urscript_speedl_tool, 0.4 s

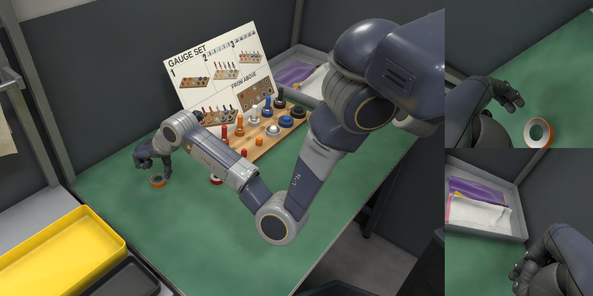R 571 510 1031, -3 100 8, -31 -9 94, 0, tips 21 44 80, 17 48 124, 6 43 74, -10 40 66, -22 39 60. L -185 706 734, -1 100 1, 83 1 -56, 62, tips 15 -8 124, 24 -85 125, 6 -85 125, -10 -40 66, -22 -40 59. Base. Camera 1602, 0 65 76, 100 0 0

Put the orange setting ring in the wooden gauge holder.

speedl(in_tool([-0.001, 0.000, 0.000, 0.00, 0.00, 0.00]), a=5) # right
rq_move(255) # right
set_thumb([0.000, 0.000, 0.000]) # right
set_index([0.000, 0.000, 0.000]) # right
set_middle([0.000, 0.000, 0.000]) # right
set_ring([0.000, 0.000, 0.000]) # right
set_little([0.000, 0.000, 0.000]) # right
speedl(in_tool([0.001, 0.001, 0.051, 0.00, 0.00, 0.00]), a=5) # left
rq_move(90) # left
set_thumb([0.000, 0.000, 0.000]) # left
set_index([0.000, 0.000, 0.000]) # left
set_middle([0.000, 0.000, 0.000]) # left
set_ring([0.000, 0.000, 0.000]) # left
set_little([0.000, 0.000, 0.000]) # left
set_base([0.000, 0.000, 0.000])
